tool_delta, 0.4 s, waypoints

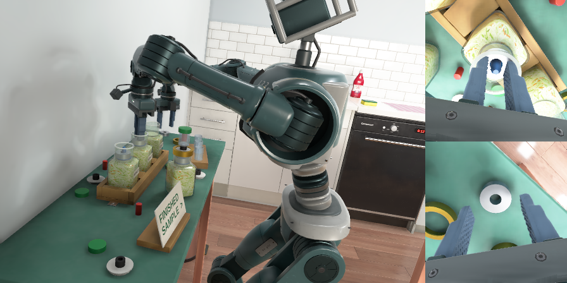R -164 437 1507, 0 100 0, 71 0 70, 55. L -191 341 1033, 0 100 0, -49 0 87, 20. Base. Camera 485, 4 31 95, 99 -11 0

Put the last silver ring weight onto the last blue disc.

R500500505 L500500494500500500496 B500500500
